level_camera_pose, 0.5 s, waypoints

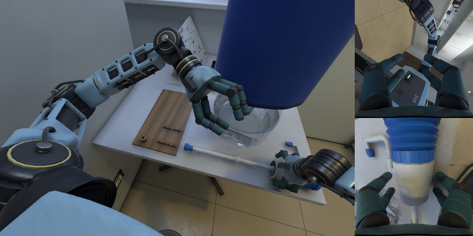R 378 560 245, 15 92 37, -27 40 -88, 85, tips 19 -51 131, 19 50 131, -19 50 131, -19 -50 131. L 113 260 228, 59 38 -71, 53 -85 -2, 40, tips 18 28 131, 19 -29 131, -19 -28 131, -19 28 131. Base. Head 35 48. Camera 1311, 0 74 67, 100 0 0
R595640311515592537473540412085t500500500i500500500m500500500r500500500 L528565307559538429553415498040t500500500i500500500m500500500r500500500 B500500500 E500500

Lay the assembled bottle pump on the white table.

R592619305515592537473540412084 Lr500500499
